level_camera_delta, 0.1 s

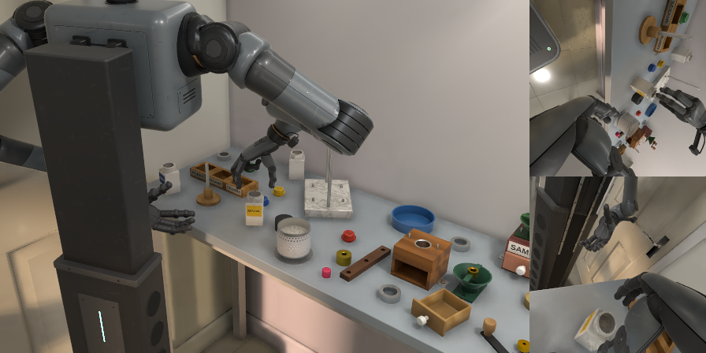R -27 695 1356, 0 100 -1, -100 0 5, 72, tips 17 3 123, 28 91 125, 6 91 125, -13 40 67. L -215 675 1211, 93 -35 -12, -37 -90 -24, 96, tips 17 13 122, 29 -106 123, 6 -107 125, -18 -107 121. Base. Camera 818, 0 45 90, 100 0 0

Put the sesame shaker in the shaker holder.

R500511500500500500490t500506500i500496500m500495500r500500499 L500500500
